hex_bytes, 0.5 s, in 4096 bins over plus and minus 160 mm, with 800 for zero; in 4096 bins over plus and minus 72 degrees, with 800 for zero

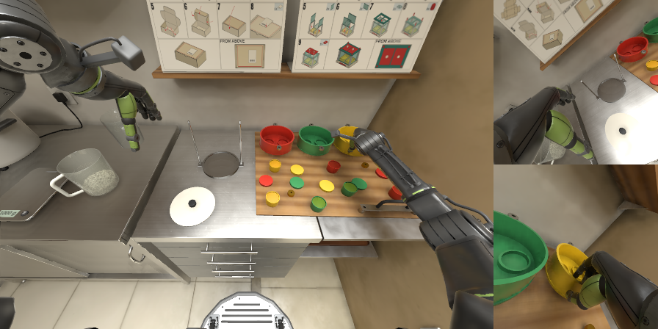R 460 484 580, 19 93 33, 47 -38 80, 15, tips 15 26 125, 15 68 126, 6 43 74, -10 40 66, -21 39 60. L -229 225 329, 0 100 0, 0 0 -100, 96, tips 15 12 123, 21 -106 124, 4 -106 125, -13 -107 122, -28 -104 102. Base. Head 0 46. Camera 542, 0 72 69, 100 0 0

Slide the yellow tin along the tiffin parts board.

8047FF7FF800800800F1F7FE8527FC8097A8801800800800800800800800800800800800800800800800000800800800800800800800800800800800800800800800800800800800800
